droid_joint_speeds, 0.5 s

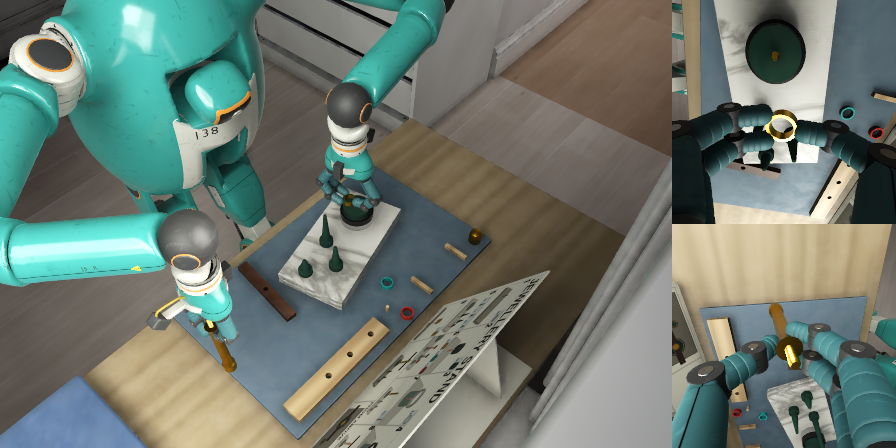R joints 76 71 -55 100 92 -97 -134, 464 -292 194, -7 0 -100, -100 0 7, 1, tips 0 -11 144, 12 10 147, -12 5 145. L joints 93 46 -79 109 -93 82 93, 411 67 139, 0 0 -100, 98 19 0, 15, tips 0 16 128, 12 -17 131, -12 -15 130. Torso joints 468. Base. Camera 915 -479 980, -45 45 -77, 73 69 -2

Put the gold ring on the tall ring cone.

[0.00, 0.00, 0.00, 0.00, 0.00, 0.00, 0.00, 1.00, 0.000, 0.000, 0.000, 0.000, -0.002, -0.002, 0.000, 0.000, 0.000, 0.02, -0.23, -0.02, -0.01, -0.06, 0.00, 0.22, 1.00, 0.000, 0.000, 0.000, 0.000, -0.002, 0.002, 0.000, -0.002, 0.002, 0.000, 0.000, 0.000, 0.000]
